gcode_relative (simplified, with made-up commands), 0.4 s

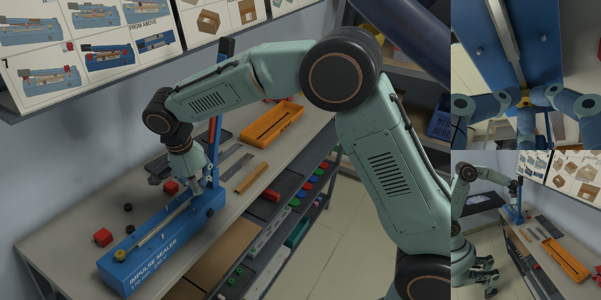R 475 3 930, -6 -29 -95, 73 -67 15, 11, tips 0 -13 145, 12 6 144, -11 7 144. Base. Camera 51 498 1489, 47 -68 -57, -82 -58 1

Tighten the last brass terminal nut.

G91 G1 X1.7 Y-0.9 Z0.0 A0.3 B-0.1 C-41.0 S0.0
M100 (index) -1.0 0.1 0.0
